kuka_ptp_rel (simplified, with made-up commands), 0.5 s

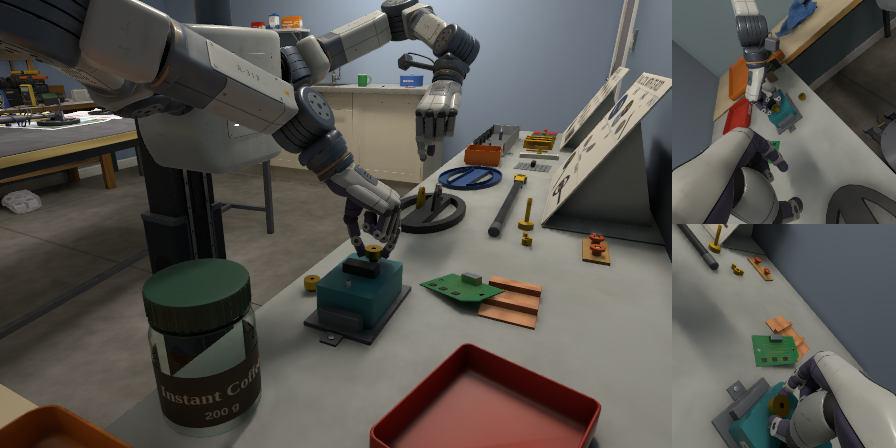R joints 115 51 -129 131 50 -50 76, 470 -159 80, 0 -1 -100, 94 34 0, 11, tips 15 29 124, 16 65 126, 7 45 63, -10 42 56, -22 42 51. L joints 126 47 -127 110 -41 47 127, 463 124 180, 0 0 -100, 0 100 0, 20, tips 15 -22 124, 15 -71 126, 6 -44 74, -10 -40 66, -22 -39 60. Torso joints 731. Camera 708 -724 354, -44 82 -35, 88 47 -1

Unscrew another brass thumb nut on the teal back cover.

R: PTP_REL {A1 5.74, A2 -0.01, A3 -7.92, A4 -8.88, A5 40.69, A6 20.14, A7 -64.61}
R: GRIP(0.0)
L: PTP_REL {A1 0.17, A2 -0.20, A3 0.01, A4 0.12, A5 -0.03, A6 -0.09, A7 0.29}
L: GRIP(19.9)
